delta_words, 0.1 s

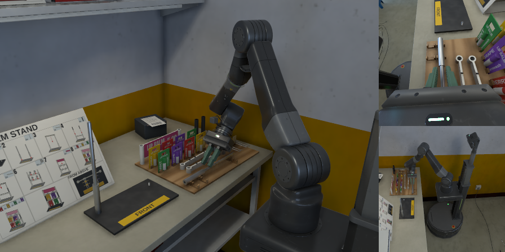R 76 656 1211, -46 70 -54, -76 0 65, 20. Base. Camera 708, 0 38 92, 100 -1 0

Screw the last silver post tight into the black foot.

R down 19 tipaway 0 B500500500
